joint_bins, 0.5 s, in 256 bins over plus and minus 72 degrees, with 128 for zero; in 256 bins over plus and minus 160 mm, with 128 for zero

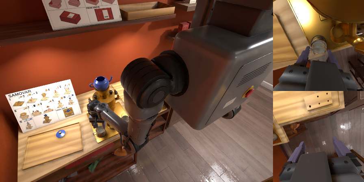R joints -15 5 -5 120 25 -96 -14, 367 -270 1028, 16 -1 -99, -7 -100 0, 94. L joints 2 -1 11 81 13 -82 -56, 423 329 879, 0 0 -100, -53 -85 0, 58. Torso joints 664. Base. Camera -185 415 1732, 63 -40 -67, -51 -86 3

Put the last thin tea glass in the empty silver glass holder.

128 128 128 128 128 128 128 255 129 128 129 125 127 130 128 149 128 128 128 128
